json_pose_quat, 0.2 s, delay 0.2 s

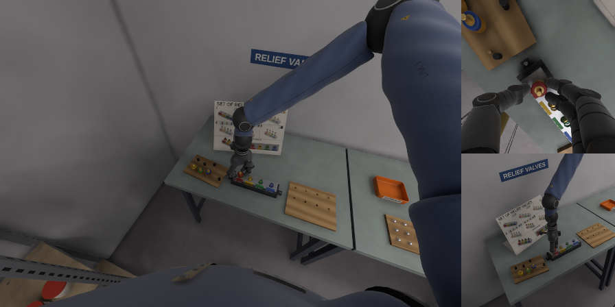R 626 16 74, 0 1 -100, 60 -80 0, 28, tips 0 -26 176, 15 24 178, -15 24 178. Base. Camera 135 5 825, 63 8 -77, 12 -99 0
{"arm": {"position": [0.626, 0.016, 0.074], "rotation": [0.002, -0.948, -0.319, -0.003], "gripper": 0.028, "thumb": [0.000, -0.026, 0.176], "index": [0.015, 0.024, 0.178], "middle": [-0.015, 0.024, 0.178]}, "base": [0.000, 0.000, 0.000]}

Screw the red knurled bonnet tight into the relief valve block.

{"arm": {"rotation": [0.002, -0.948, -0.317, -0.003], "gripper": 0.019, "thumb": [0.000, -0.022, 0.176], "index": [0.015, 0.019, 0.178], "middle": [-0.015, 0.019, 0.178]}}
